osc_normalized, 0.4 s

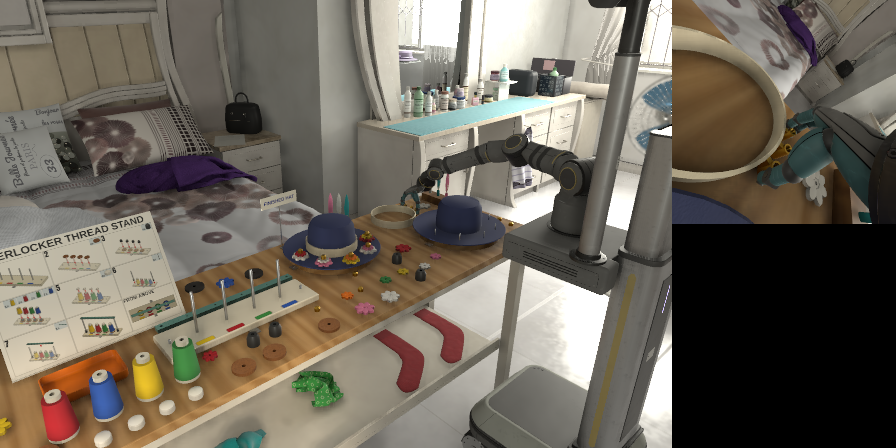R 702 9 21, 0 0 -100, 100 0 0, 63, tips 13 3 105, 20 78 106, 5 80 105. Base. Camera -565 1409 784, 71 -57 -40, -63 -77 -2

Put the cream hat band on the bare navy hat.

[0.000, 0.003, 0.426, 0.000, 0.000, 0.000, -0.18, 0.000, 0.000, 0.000, 0.000, 0.000, 0.000, 0.000, 0.000, 0.000, 0.000, 0.000, 0.000]
